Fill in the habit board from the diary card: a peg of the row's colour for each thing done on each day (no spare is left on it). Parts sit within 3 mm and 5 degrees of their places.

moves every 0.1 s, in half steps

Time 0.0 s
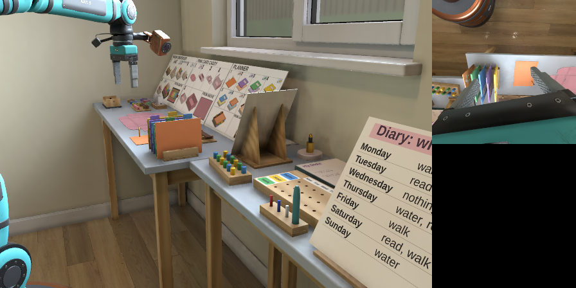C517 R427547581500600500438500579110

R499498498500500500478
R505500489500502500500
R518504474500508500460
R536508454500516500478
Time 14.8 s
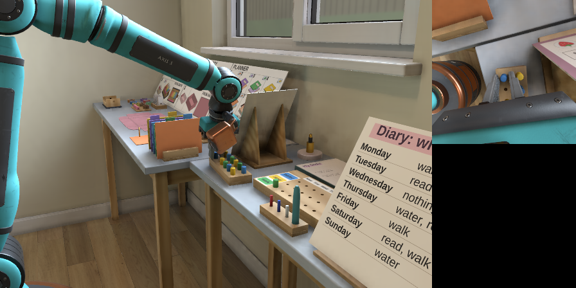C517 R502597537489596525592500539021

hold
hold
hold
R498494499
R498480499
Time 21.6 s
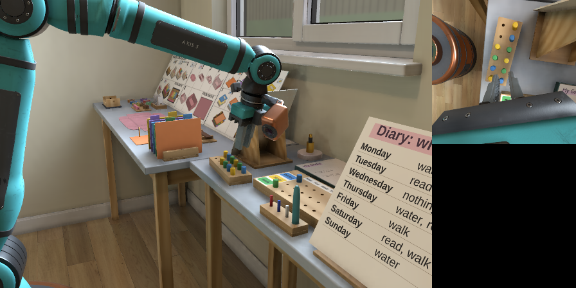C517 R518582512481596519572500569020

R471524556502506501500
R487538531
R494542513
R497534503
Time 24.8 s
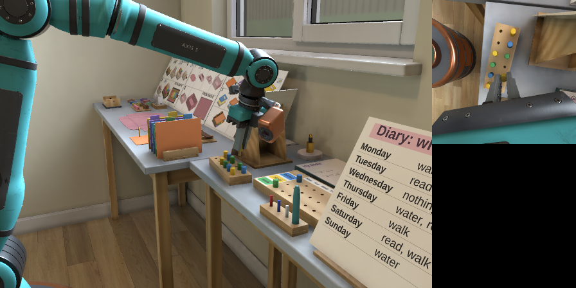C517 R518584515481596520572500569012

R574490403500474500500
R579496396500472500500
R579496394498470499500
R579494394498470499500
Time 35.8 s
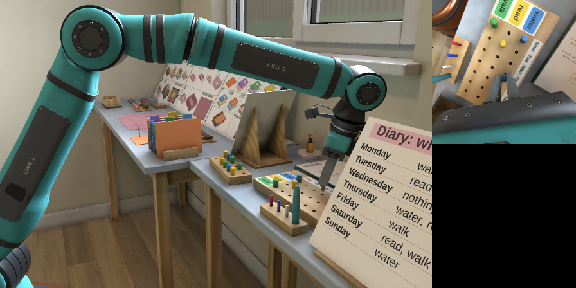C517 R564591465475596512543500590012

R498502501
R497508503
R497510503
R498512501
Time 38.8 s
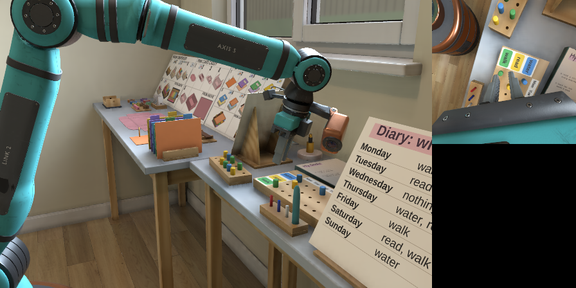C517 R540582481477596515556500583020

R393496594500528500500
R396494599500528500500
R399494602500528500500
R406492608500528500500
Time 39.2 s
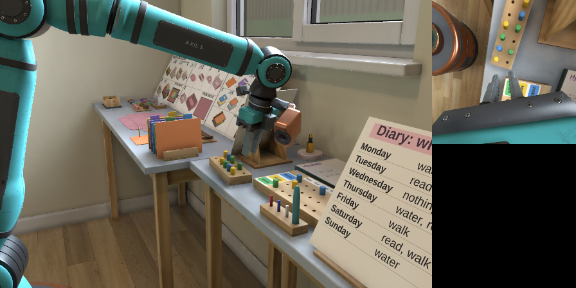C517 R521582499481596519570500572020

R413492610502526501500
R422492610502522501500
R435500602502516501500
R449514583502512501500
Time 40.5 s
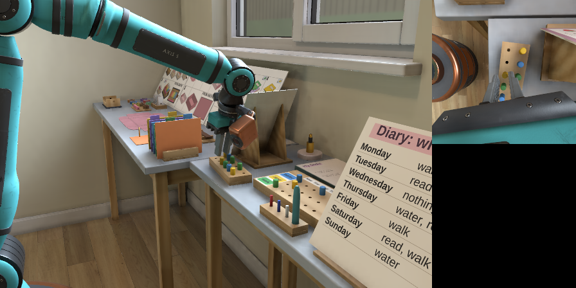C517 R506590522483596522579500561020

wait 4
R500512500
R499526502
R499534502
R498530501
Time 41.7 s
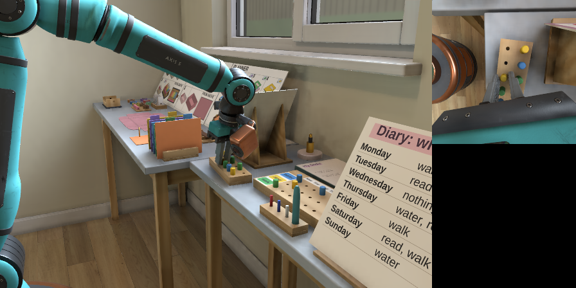C517 R506596523483596522579500561020

hold
R498498499500500500480
hold
hold
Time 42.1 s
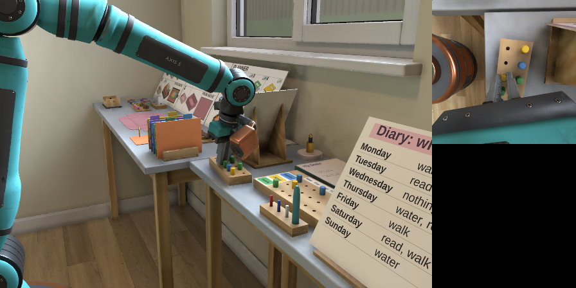C517 R506596523483596522579500561012

hold
R498488499
R498472499
R498450501
R498434501
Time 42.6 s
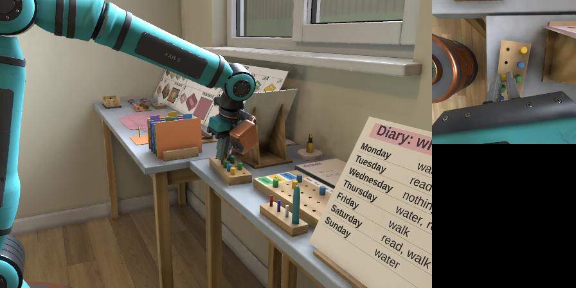C517 R506592523483596522580500561012

R508432488500498500500
R528440462500494500500
R551458434500486500500
R570476412500480500500
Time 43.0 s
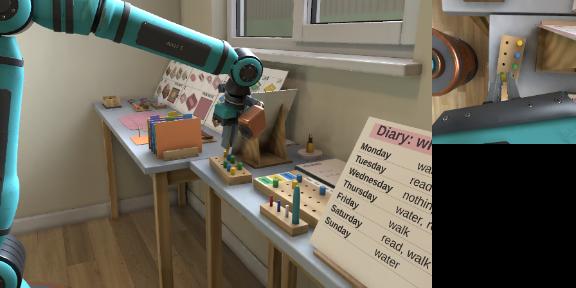C517 R511583516482596521577500564012

R579490400500474500500
R583496395500468500500
R584496393500464500500
R584496393498462499500
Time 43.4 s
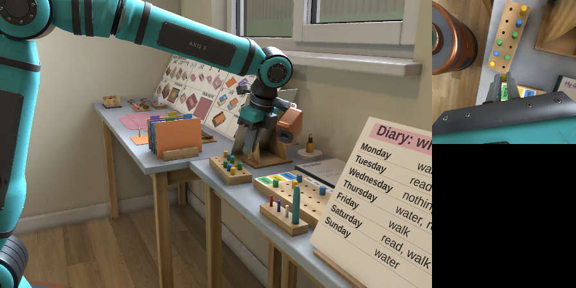C517 R525582499478596518564500577012

R584496393498462499500
R583496395498460499500
R584496393500460500500
R582494393500462500500
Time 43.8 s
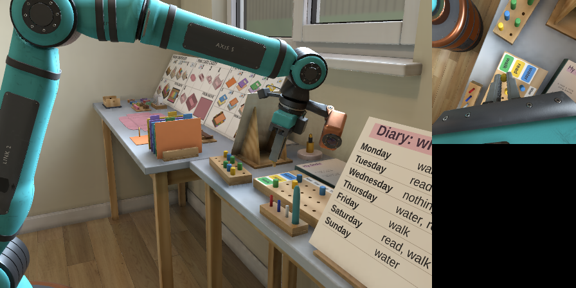C517 R540582481475596513544500590012

R581494395499468498500
R577496400499472498500
R567506413498478499500
R553520432500484500500
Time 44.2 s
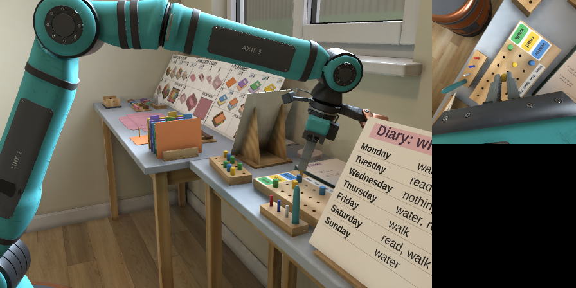C517 R553582465473596508530500595012

R533532458500490500500
R515542477
R502540492
R498532499
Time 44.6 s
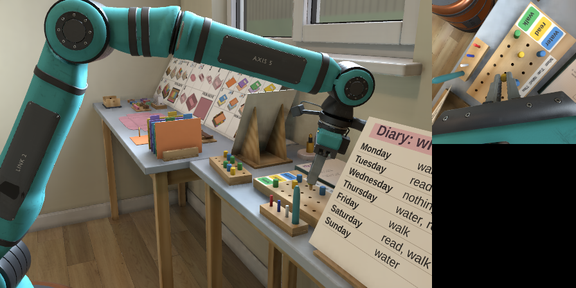C517 R556589461473596508527500596012

R500518500
hold
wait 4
R496496501
hold
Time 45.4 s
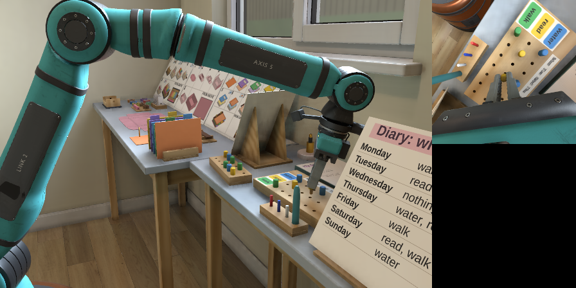C517 R556591461473596508527500596012

hold
R498496501
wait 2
R498500501
R497504503
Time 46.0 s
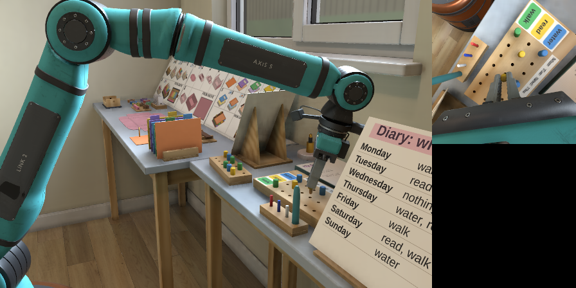C517 R556590461473596508527500596012

R497508503
R497510503
R498510501
R498510501
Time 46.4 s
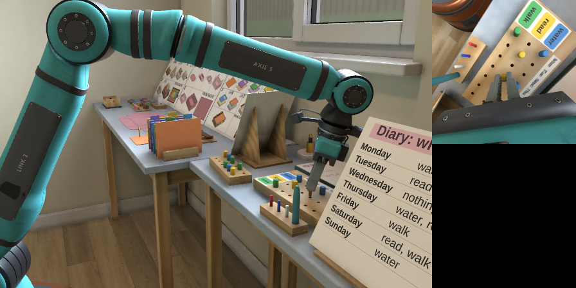C517 R556593461473596508527500596012

R498510499
R498510499
R498512501
R498512501
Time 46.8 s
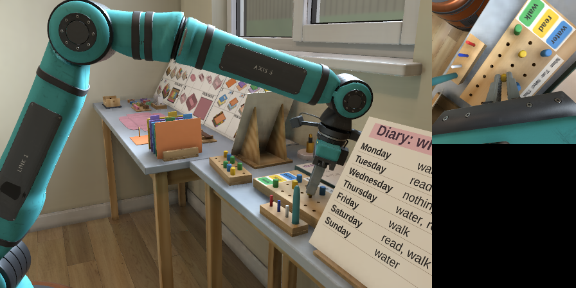C517 R556595461473596508527500596012

R498510501
hold
R498502499
hold
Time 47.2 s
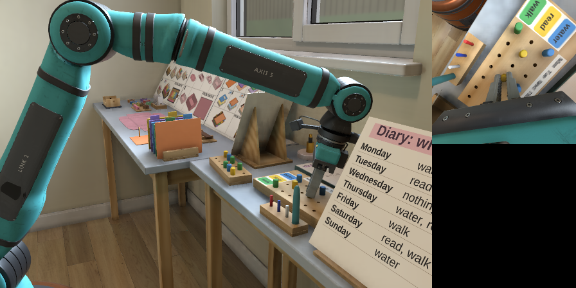C517 R556596461473596508527500596012

hold
R498498501500500500514
R498498501498500499509
hold
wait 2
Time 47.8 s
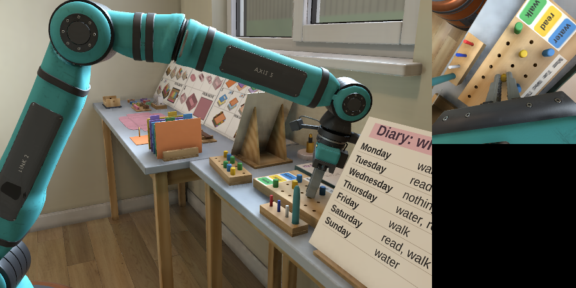C517 R556596461473596507527500596012

hold
R498494499
R498478499
R498458499
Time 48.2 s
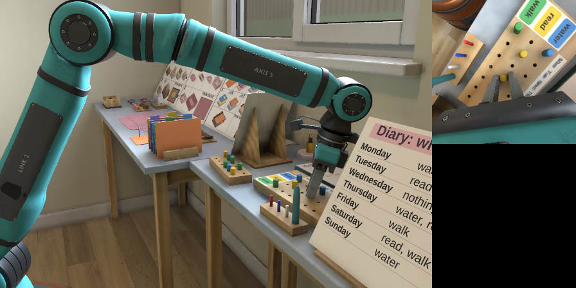C517 R556596461473596507527500596021

R498438499
R494430505
R478436525
R460448551
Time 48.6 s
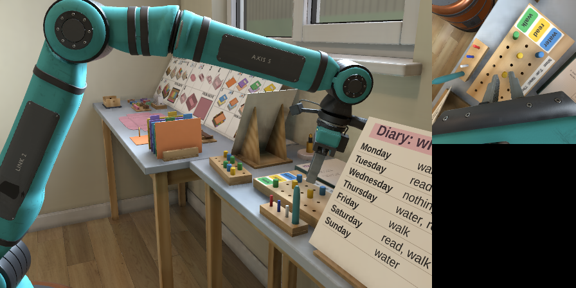C517 R556587462473596507527500596021

R441466574500498500500
R428480587
R422492596502496501500
R421496598
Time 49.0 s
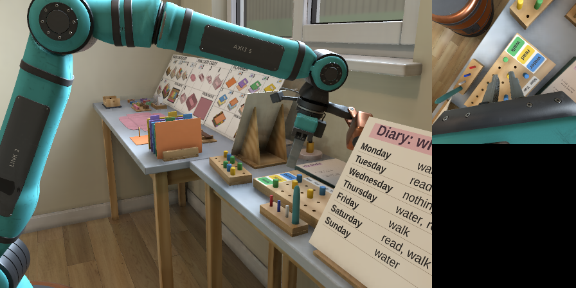C517 R545582476473596507526501597021

R423496600502496501500
R421494600
R421492600500496500500
R421490598
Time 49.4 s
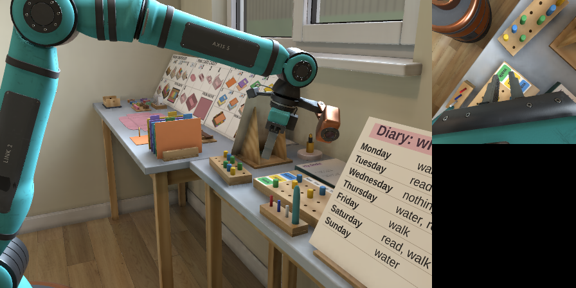C517 R532582492473596506524500597021

R424492594
R430498588502498501500
R444512569
R461526549
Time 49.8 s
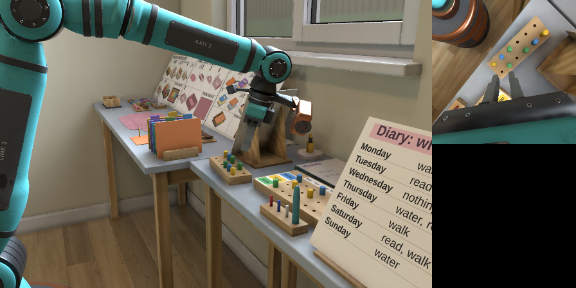C517 R521582507473596506522500597021

R478538527
R488542513500500500500
R495534503
R498520499
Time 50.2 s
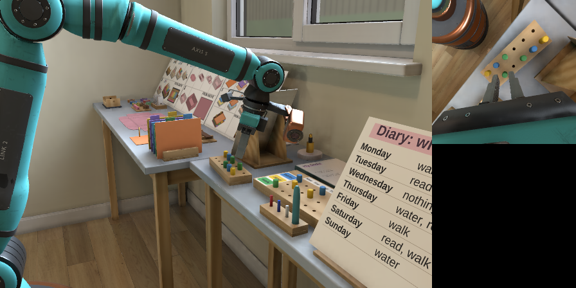C517 R518589511473596506522500598021

R498508499
hold
hold
hold
R498512501
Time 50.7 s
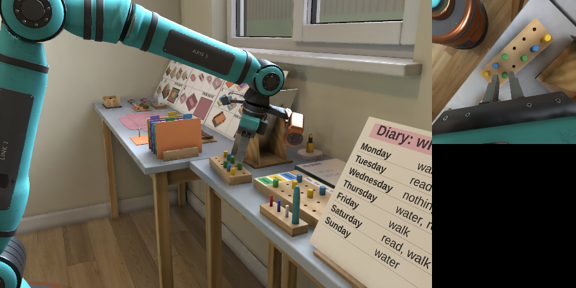C517 R518590510473596506522500598021

R499524502
R499532502
R498528499
R498518499
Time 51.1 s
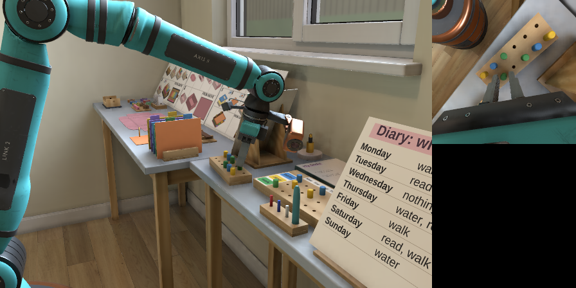C517 R518595511473596506522500598021

R498510499
R498504499
hold
hold
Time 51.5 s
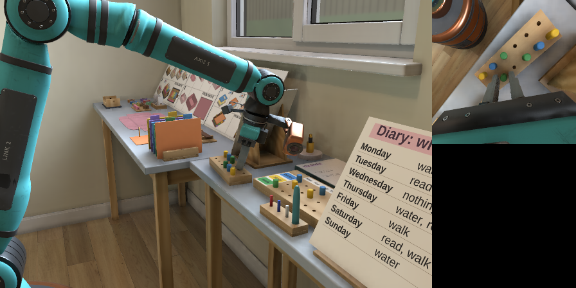C517 R518596510473596506522500598021

R498498501500500500479
hold
hold
hold
R498494501
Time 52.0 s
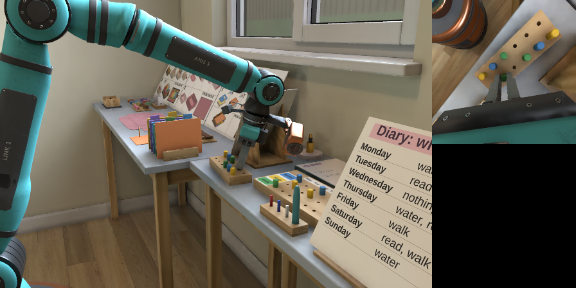C517 R518596511473596506522500598012

R498480499
R498462499
R498442499
R499430496
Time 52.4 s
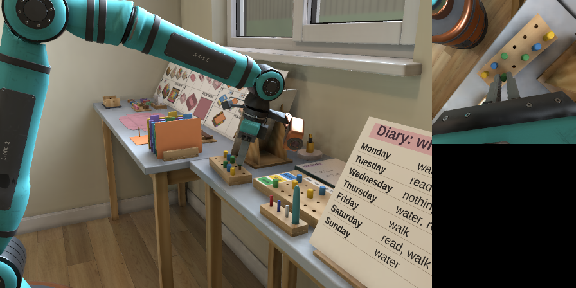C517 R518593511473596506522500597012

R512426474500496500500
R526430447500494500500
R544444415500490500500
R556458395500486500500
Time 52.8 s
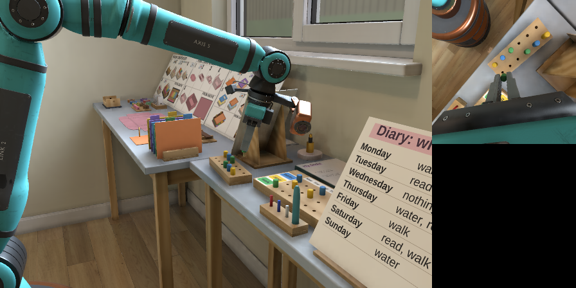C517 R521581505473596506520500598012

R562470381500484500500
R565480377498480499500
R564488375498480499500
R564494375498478499500
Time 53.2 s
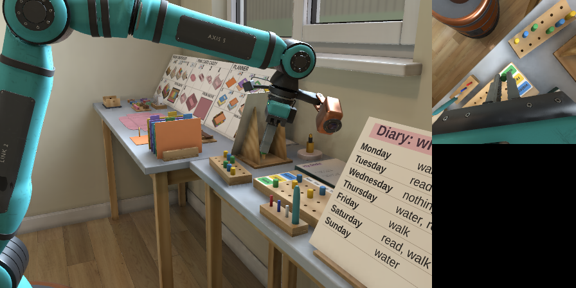C517 R533577484472596503509499600012

R564500375498480499500
R564506375498480499500
R562516381498482499500
R557524392500484500500
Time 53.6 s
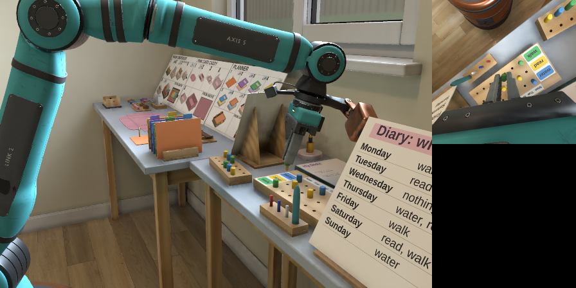C517 R544578463472596500498500600012

R544534413
R530542440501492498500
R516548467499496498500
R506548485
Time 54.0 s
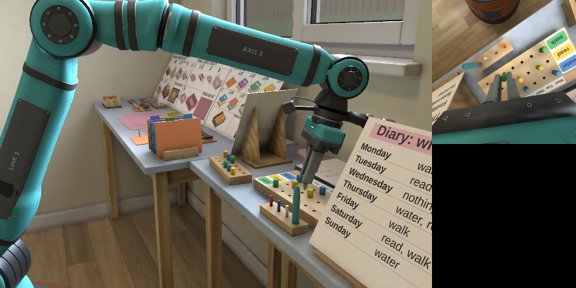C517 R550583451472596499493499600012

R499540496
R498528499
hold
hold
